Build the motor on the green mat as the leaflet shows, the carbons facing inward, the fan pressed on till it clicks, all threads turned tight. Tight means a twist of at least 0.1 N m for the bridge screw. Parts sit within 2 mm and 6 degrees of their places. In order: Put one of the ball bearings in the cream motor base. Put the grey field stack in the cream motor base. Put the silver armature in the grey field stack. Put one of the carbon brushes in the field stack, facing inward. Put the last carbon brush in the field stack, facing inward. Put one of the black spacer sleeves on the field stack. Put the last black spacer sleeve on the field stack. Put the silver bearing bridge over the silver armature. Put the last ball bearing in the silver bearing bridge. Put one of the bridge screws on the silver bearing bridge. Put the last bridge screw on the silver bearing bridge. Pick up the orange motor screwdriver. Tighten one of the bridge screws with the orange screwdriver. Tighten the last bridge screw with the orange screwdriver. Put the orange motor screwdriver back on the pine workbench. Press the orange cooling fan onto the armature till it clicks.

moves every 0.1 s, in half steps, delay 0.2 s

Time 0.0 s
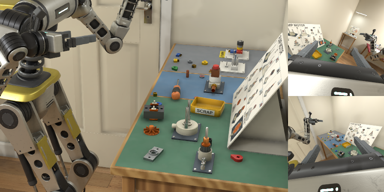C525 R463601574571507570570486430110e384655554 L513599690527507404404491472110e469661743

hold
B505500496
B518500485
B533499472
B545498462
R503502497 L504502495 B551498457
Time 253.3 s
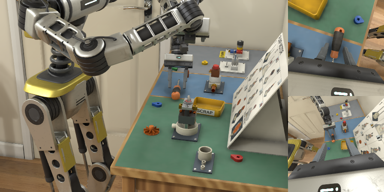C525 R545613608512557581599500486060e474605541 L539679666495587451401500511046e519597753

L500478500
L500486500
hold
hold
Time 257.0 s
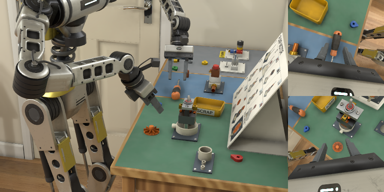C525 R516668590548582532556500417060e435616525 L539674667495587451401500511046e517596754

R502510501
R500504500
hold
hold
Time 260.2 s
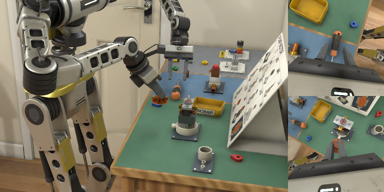C525 R526651590552582524543500410014e448611527 L539673666495587451401500511046e517596754

R578486502500512500500
R556508501500510497500
R526522500
R506524499
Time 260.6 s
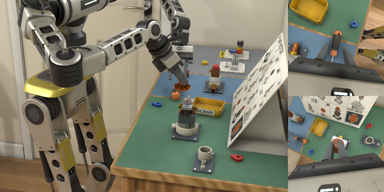C525 R544644591554582519533500405014e461610533 L539674667495587451401500511046e517596754

R500514500500500500500
hold
R500502500
hold
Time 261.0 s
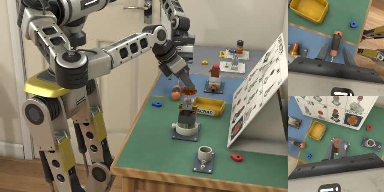C525 R545648591555582518532500405014e461612533 L539674667495587451401500511046e517596754

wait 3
R498502499
R501504498
R501506498
R500508500
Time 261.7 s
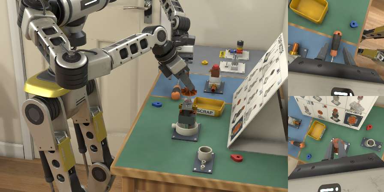C525 R545648591555582518532500405014e461612533 L539674667495587451401500511046e517596754

R500510500
R500510500
R500510500
R500510500
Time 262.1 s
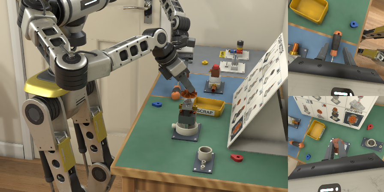C525 R545651591555582518532500405014e461613534 L539674667495587451401500511046e517596754

R500510500
R500510500
R500510500
R500510500
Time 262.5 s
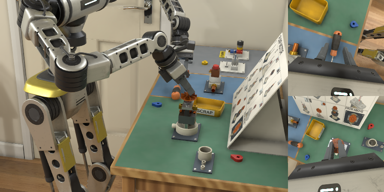C525 R545652590555582518532500405014e460614534 L539674667495587451401500511046e517596754

R500508500
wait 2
R498510499
hold
R498512499
R500516500
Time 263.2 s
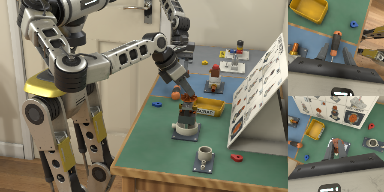C525 R545653591555581519532500405014e460615534 L539674667495587451401500511046e517596754

R498520499
R498524499
R498530499
R498534499
R498538499
